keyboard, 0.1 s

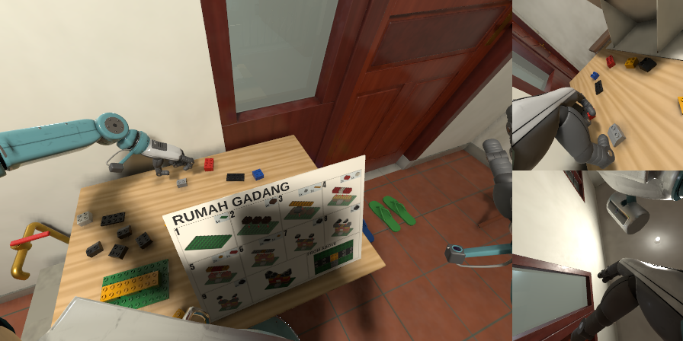R 288 155 177, -6 -38 92, -61 -72 -34, 96, tips 15 -12 123, 21 106 124, 4 106 125. L -257 520 404, 0 100 0, -95 0 -30, 26, tips 16 -18 106, 16 -76 108, 6 -44 74. Base. Head 10 52. Camera 585, 0 78 62, 100 0 0

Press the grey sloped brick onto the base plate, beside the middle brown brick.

L> f11 x1
